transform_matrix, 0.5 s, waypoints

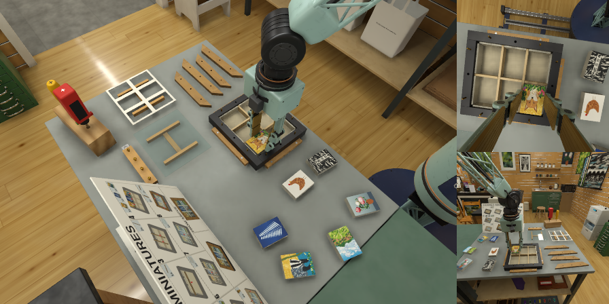R 597 -509 877, 0 0 -100, -2 100 0, 56. Base. Camera 976 -209 1583, -32 -39 -86, -78 62 1
matrix: -1.000 -0.016 0.001 0.597 -0.016 1.000 0.004 -0.509 -0.001 0.004 -1.000 0.877; gripper: 0.056
base: 0.000 0.000 0.000

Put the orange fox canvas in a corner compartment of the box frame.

matrix: -1.000 -0.017 0.000 0.607 -0.017 1.000 -0.001 -0.497 0.000 -0.001 -1.000 0.907; gripper: 0.059
